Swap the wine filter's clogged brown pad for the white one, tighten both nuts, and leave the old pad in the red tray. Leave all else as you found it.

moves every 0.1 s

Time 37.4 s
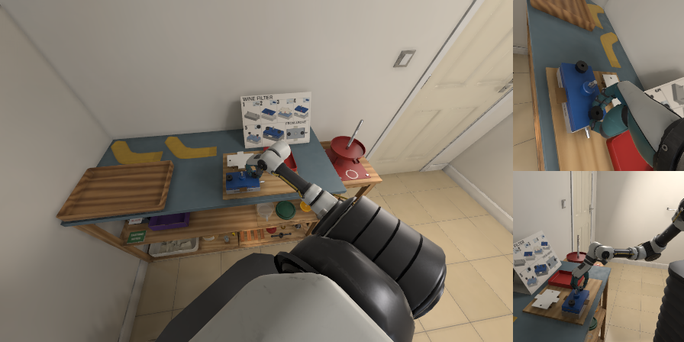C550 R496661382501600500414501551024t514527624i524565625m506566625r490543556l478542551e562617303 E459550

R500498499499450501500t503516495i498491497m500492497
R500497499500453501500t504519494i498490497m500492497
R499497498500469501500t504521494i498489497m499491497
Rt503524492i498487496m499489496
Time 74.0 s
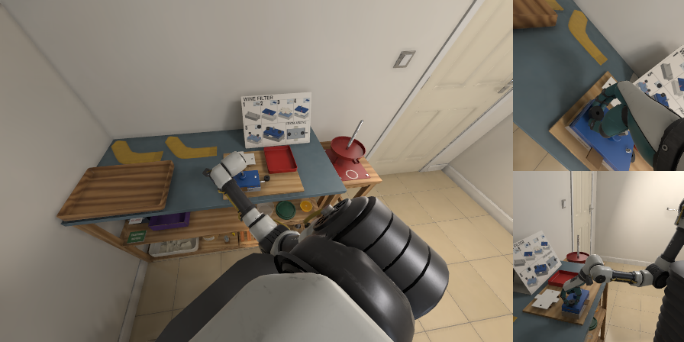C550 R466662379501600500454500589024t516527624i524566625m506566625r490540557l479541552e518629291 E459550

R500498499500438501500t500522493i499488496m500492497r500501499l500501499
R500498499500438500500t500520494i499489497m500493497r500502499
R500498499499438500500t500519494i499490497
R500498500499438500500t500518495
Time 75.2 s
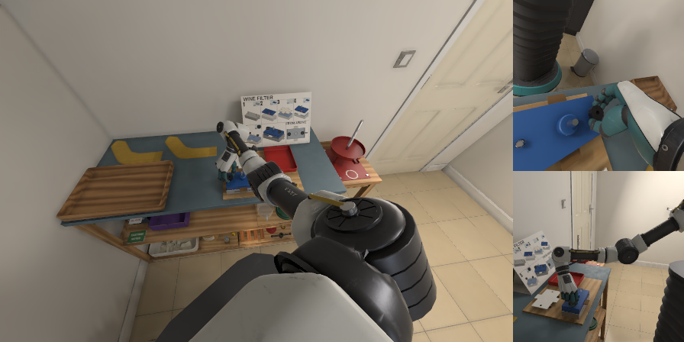C550 R466662379500600500438500422024t516527624i524566626m506567625r490542556l478542551e506601327 E459550

Ri498486496
hold
Rt500513497i499492498m500494498
R499497498500501500500t500501500i500499500m500499500
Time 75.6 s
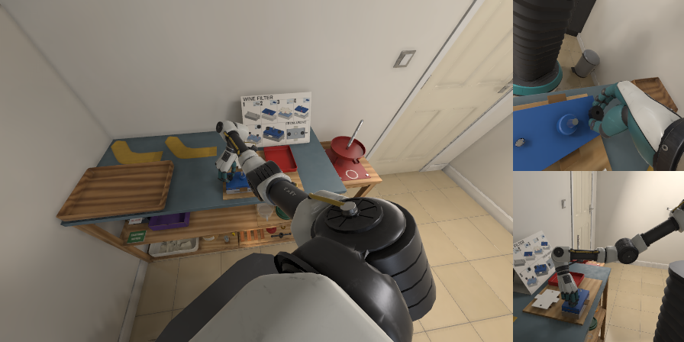C550 R466662379500600500438500421024t516527624i524566626m506567625r490542556l478542551e505601327 E459550

R499498499500508500500t500498500i500502500m500502500
R500498499500523500500t500497500i499504500m500504500
R500498499500535500500t499495500i499507500m500506500r500499502l500499501
R501498497499544500500m500504501r500499504l501498503
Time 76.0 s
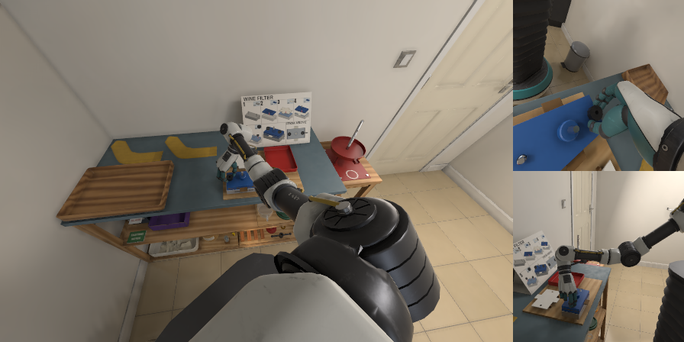C550 R466661379500600501421501438033t516523625i523571626m507571625r490542557l478542551e513608323 E459550

R501498497500551500500i500503500r500499503l501498505
R500498497500557500500t499500500r500499506l500500504
R499498498500561501500t499500500i500499500l500499502
R499499498500563501500r500499504l500500502
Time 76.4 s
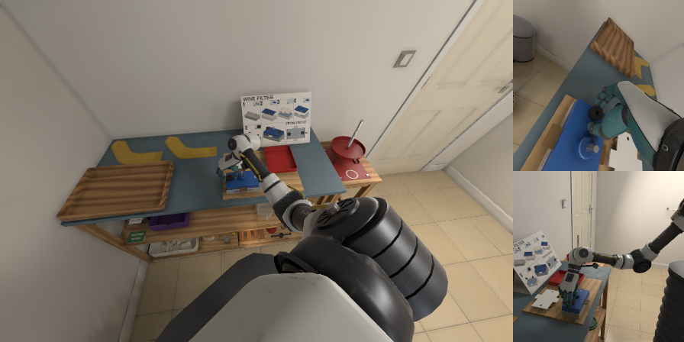C550 R466661379501600500400501505038t515521625i523574626m507573626r490540563l478540556e527621311 E459550

R499499498501562501500r500500502
R499499499501561500500r500500502l500500502
R499499499501561500500
R499499499500561499500
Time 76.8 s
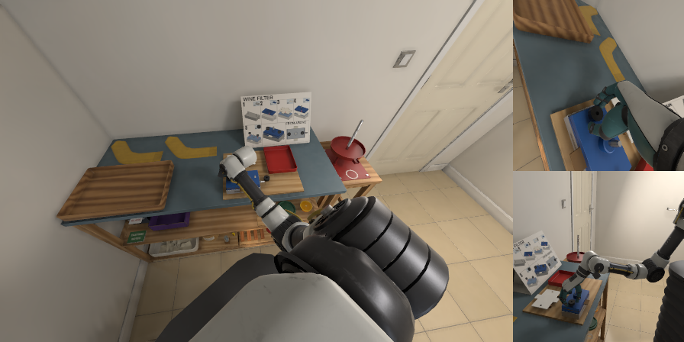C550 R466661379499600500434500575037t515521625i523573626m507573626r490540566l478539558e523629295 E459550

R499499499500562499500l501500501
R499499500500563498500
R499499499500563498500
R499499499500563498500
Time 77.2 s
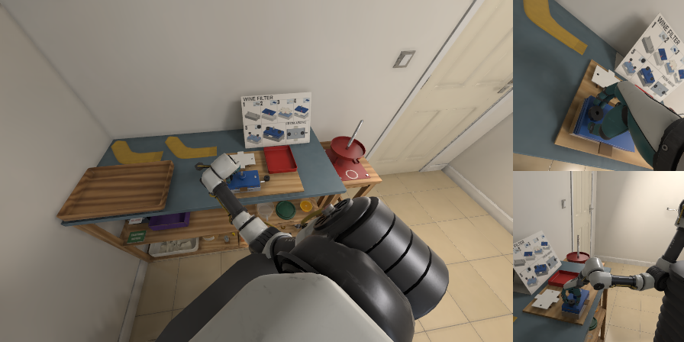C550 R466661379499600499510501600037t515521625i523573626m507573626r490540566l479539559e506628288 E459550

R499498499501564498500
R499498499501559498500
R499497499500539498500
hold
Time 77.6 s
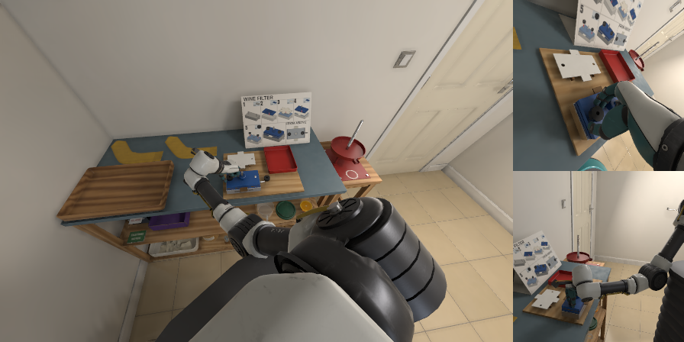C550 R467662379499600501570500571037t515521625i523573626m507573626r490540566l479539559e493620295 E459550

hold
hold
hold
hold
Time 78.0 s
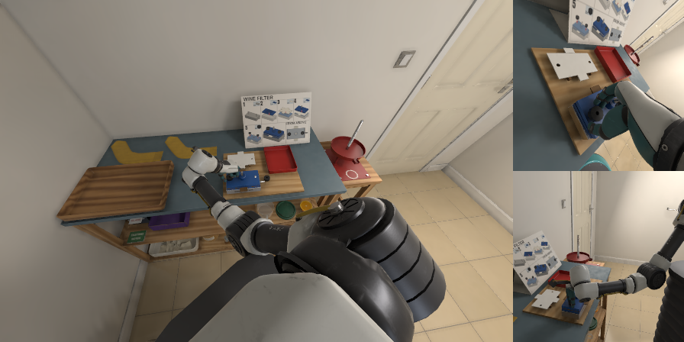C550 R466661379500600500576500565037t515521625i523573626m507573626r490540566l479539559e492619296 E459550

Rt500506500i500494500m500494500
hold
Rt500505500i500493500m500494500
Rt500501499i500498499m500498499
